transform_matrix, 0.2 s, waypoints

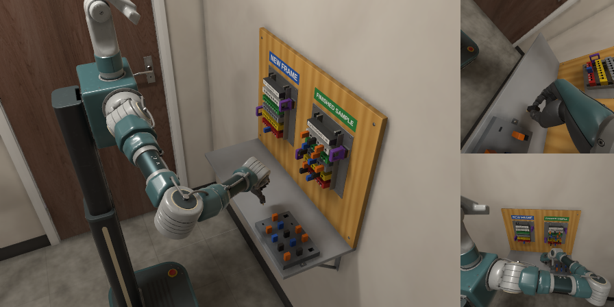R 434 -259 986, 34 -12 -93, 8 99 -9, 0, tips 15 37 124, 17 58 125, 6 45 63, -10 43 56, -22 42 51. Base. Camera 10 -1183 1974, 26 74 -62, 94 -35 -3
matrix: -0.938 0.081 0.338 0.434 0.044 0.992 -0.116 -0.259 -0.345 -0.094 -0.934 0.986; gripper: 0.000; thumb: 0.015 0.037 0.124; index: 0.017 0.058 0.125; middle: 0.006 0.045 0.063; ring: -0.010 0.043 0.056; little: -0.022 0.042 0.051
base: 0.000 0.000 0.000

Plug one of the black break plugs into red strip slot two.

matrix: -0.886 0.164 0.434 0.450 0.085 0.977 -0.195 -0.208 -0.456 -0.135 -0.879 0.997; thumb: 0.017 0.053 0.119; index: 0.019 0.042 0.119; ring: -0.010 0.044 0.055
